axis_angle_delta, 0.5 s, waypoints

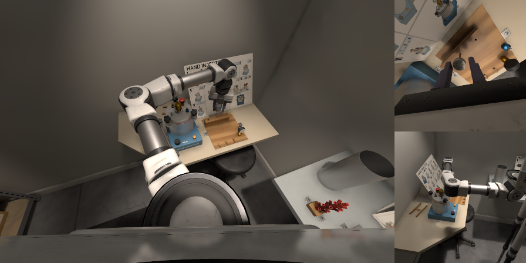R 751 -126 110, 0 0 -100, -24 -97 0, 36. Base. Head -1 55. Camera 242 -1 625, 57 -1 -82, -2 -100 0

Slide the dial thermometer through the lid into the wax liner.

position: 0.0 0.0 -0.1; gripper: 0.0
base: 0.0 0.0 0.0
head: -0.1 0.0
